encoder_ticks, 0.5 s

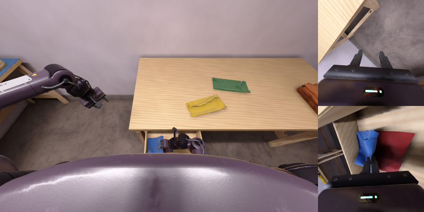R joints -23 0 -5 95 -61 -51 60, 265 -9 732, 0 58 -82, -1 -82 -58, 4. L joints 92 72 -107 107 -63 -12 -12, 479 349 953, 24 0 -97, -69 71 -18, 50. Torso joints 804. Base. Head 0 58. Camera 122 2 1500, 53 0 -85, 0 -100 0
1786,2046,1994,3123,1355,1467,2730,4,3100,2870,827,3271,1326,1916,1913,50,804,0,0,2048,2048,2709

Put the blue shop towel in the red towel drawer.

1813,2083,2055,3031,1306,1564,2693,6,3100,2871,827,3271,1326,1916,1912,50,804,0,0,2048,2048,2709
